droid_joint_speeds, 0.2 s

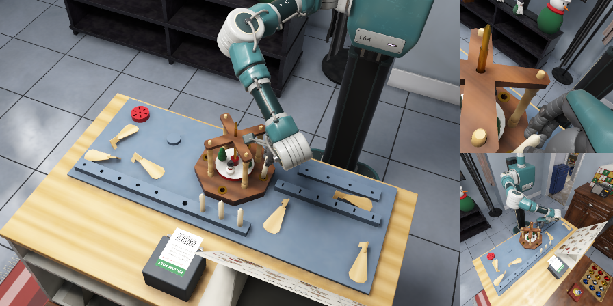R joints 95 25 -115 78 115 -106 -138, 488 -155 920, 1 -22 -97, -98 -21 4, 5, tips 15 37 124, 24 58 126, 6 55 126, -10 43 56, -22 42 51. Torso joints 702. Base. Camera 1282 65 1948, -58 -25 -78, -40 92 1

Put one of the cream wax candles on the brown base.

[-0.01, 0.00, 0.00, 0.01, -0.01, 0.01, 0.01, 1.00, 0.000, 0.000, 0.000, 0.000, 0.000, 0.000, 0.000, 0.000, 0.000, 0.000, 0.000, 0.000, 0.000, 0.000, 0.000, 0.000, 0.000, 0.000, 0.00]
